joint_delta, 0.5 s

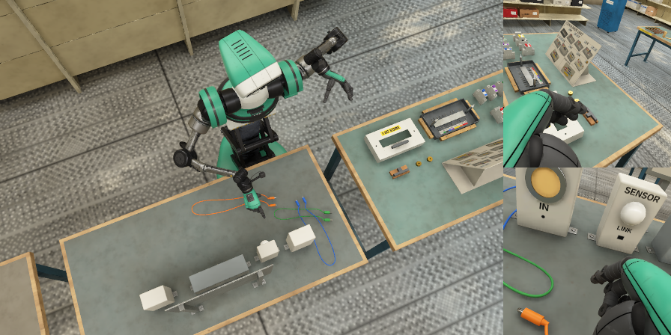R joints 30 45 -34 120 26 -70 66, 522 -143 48, 16 34 -93, 97 -22 9, 72, tips 15 -12 123, 15 106 124, 6 43 75, -10 40 66, -21 39 60. L joints 73 111 2 143 98 -101 126, 296 320 443, 72 -21 -67, -29 -96 -1, 96, tips 15 12 123, 21 -106 124, 4 -106 125, -13 -107 122, -28 -104 102. Torso joints 259. Base. Camera 1006 -383 1948, -34 13 -93, 38 92 -1

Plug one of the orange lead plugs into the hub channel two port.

R503472508493516462550499t500500500i500500500m500500500r500500500l500500500 L500500499501500500500500
